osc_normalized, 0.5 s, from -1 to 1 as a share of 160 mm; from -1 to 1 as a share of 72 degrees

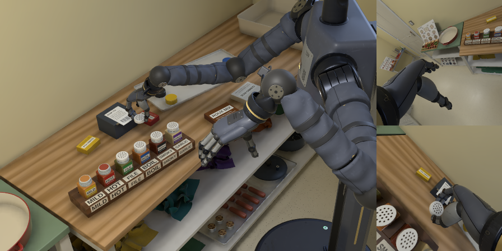R 683 -155 146, -1 -1 -100, 88 -48 0, 38, tips 15 19 124, 24 72 125, 6 72 125, -11 42 56, -22 42 51. L 374 440 463, 0 0 -100, -100 0 0, 96, tips 15 12 123, 21 -106 124, 4 -106 125, -13 -107 122, -28 -104 102. Base. Camera 409 1328 1238, 5 -79 -61, -100 -1 -6

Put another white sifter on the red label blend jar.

[0.044, 0.088, -0.021, -0.003, 0.000, -0.036, 0.52, 0.000, 0.000, 0.000, 0.000, 0.000, 0.000, 0.000, 0.000, 0.000, 0.000, 0.000, 0.000, 0.000, 0.000, 0.000, 0.000, 0.000, 0.000, 0.000, 0.000, 0.000, -1.00, 0.000, 0.000, 0.000, 0.000, 0.000, 0.000, 0.000, 0.000, 0.000, 0.000, 0.000, 0.000, 0.000, 0.000, 0.000, 0.000, 0.000, 0.000]
